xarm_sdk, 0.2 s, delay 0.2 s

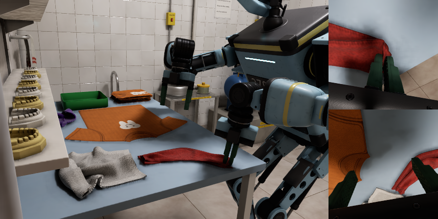R 503 -33 888, 19 16 -97, -66 75 -1, 90. L 418 218 776, 10 -9 -99, -70 70 -13, 5. Base. Camera 828 797 1129, -31 -91 -28, -95 32 3
right.set_servo_cartesian([503.4, -33.0, 888.1, -179.7, 14.2, -138.8])
right.set_gripper_position(695)
left.set_servo_cartesian([418.0, 218.4, 775.6, -172.5, 0.3, -135.2])
left.set_gripper_position(40)
base.move(0.0, 0.0, 0.0)

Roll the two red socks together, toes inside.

right.set_servo_cartesian([503.8, -33.0, 887.7, -179.7, 14.2, -138.8])
left.set_servo_cartesian([420.4, 215.9, 773.5, -171.8, 0.2, -135.2])
left.set_gripper_position(2)
